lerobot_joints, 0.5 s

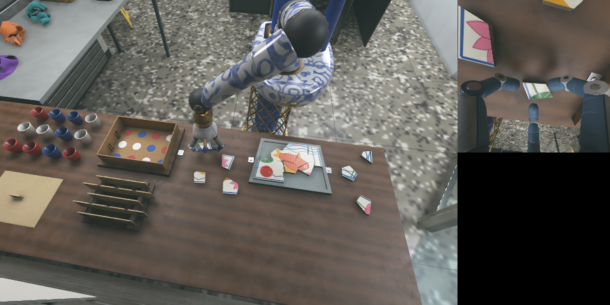R joints -4 64 -53 110 72 48 17, 404 -260 18, -1 -2 -100, -29 -96 2, 49, tips 0 -33 133, 28 16 134, -28 16 133. Torso joints 588. Base. Camera 873 -97 753, -52 -8 -85, -15 99 0
{"j1.pos": -4.2, "j2.pos": 64.2, "j3.pos": -52.6, "j4.pos": 110.0, "j5.pos": 71.9, "j6.pos": 47.7, "j7.pos": 16.9, "grip.pos": 35, "thumb_x.pos": 0.0, "thumb_y.pos": -32.7, "thumb_z.pos": 133.3, "index_x.pos": 28.0, "index_y.pos": 16.3, "index_z.pos": 133.5, "middle_x.pos": -28.3, "middle_y.pos": 16.0, "middle_z.pos": 133.2, "t1.pos": 588.5, "forward.pos": 0.0, "left.pos": 0.0, "turn_left.pos": 0.0}

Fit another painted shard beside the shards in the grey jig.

{"j1.pos": -3.3, "j2.pos": 65.4, "j3.pos": -51.1, "j4.pos": 109.6, "j5.pos": 73.4, "j6.pos": 46.4, "j7.pos": 16.0, "grip.pos": 32, "thumb_x.pos": 0.0, "thumb_y.pos": -29.7, "thumb_z.pos": 132.3, "index_x.pos": 25.9, "index_y.pos": 15.3, "index_z.pos": 132.5, "middle_x.pos": -25.3, "middle_y.pos": 15.0, "middle_z.pos": 132.2, "t1.pos": 588.5, "forward.pos": 0.2, "left.pos": 0.0, "turn_left.pos": 0.0}
